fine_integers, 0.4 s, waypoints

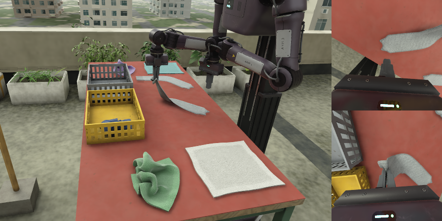R 421 -174 937, 0 0 -100, -100 5 0, 3. L 187 -28 938, 0 -1 -100, 48 -88 0, 0. Base. Camera 723 1012 1391, -26 -85 -47, -96 27 5
42083,-17448,93741,-21683,22707,51,311,18727,-2782,93775,30411,7721,-89,0,0,0,0

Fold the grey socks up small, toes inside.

42105,-17436,93745,-21662,22738,48,0,20923,-2356,88775,29993,9338,3,4619,0,26,0
